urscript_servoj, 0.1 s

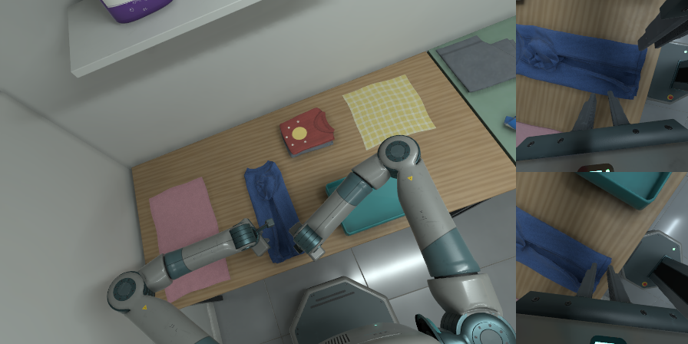R joints 90 11 -108 125 -107 74 6, 419 31 78, 9 6 -99, -93 -35 -11, 25. L joints 91 45 -108 128 73 -70 16, 496 172 91, 12 -10 -99, -94 -34 -8, 28. Torso joints 720. Base. Camera 261 29 1207, 41 6 -91, -30 -93 -20
servoj([1.5785, 0.2005, -1.8851, 2.1778, -1.8661, 1.2939, 0.0992]) # right
rq_move(205) # right
servoj([1.5959, 0.7810, -1.8805, 2.2368, 1.2785, -1.2175, 0.2856]) # left
rq_move(199) # left
set_torso([0.720])
set_base([0.000, 0.000, 0.0000])

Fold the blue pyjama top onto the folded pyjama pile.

servoj([1.5452, 0.2355, -1.8649, 2.2159, -1.9317, 1.3044, 0.3168]) # right
servoj([1.6190, 0.7916, -1.9248, 2.3604, 1.2171, -1.2261, 0.2128]) # left
set_torso([0.718])
set_base([0.000, 0.000, -0.0001])
